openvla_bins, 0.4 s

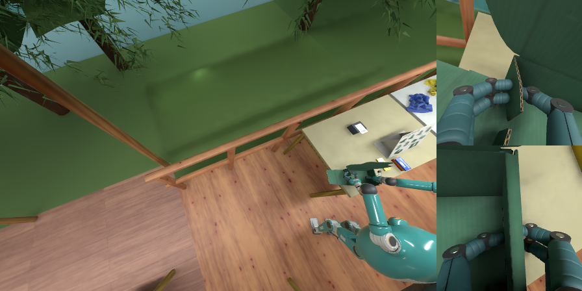R 1559 323 1499, 21 3 98, 98 -2 -21, 5, tips 0 -14 128, 12 9 130, -12 8 130. L 1327 276 1500, -1 -64 77, 94 -26 -21, 0, tips 0 12 130, 12 -3 130, -12 -6 129. Base. Camera 1616, -7 -38 -92

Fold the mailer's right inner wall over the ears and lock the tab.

129 126 127 168 126 121 0 128 125 130 128 130 129 128 131 130 128 128 128 128 128 128 0 128 128 128 128 128 128 128 128 128 128 128 128
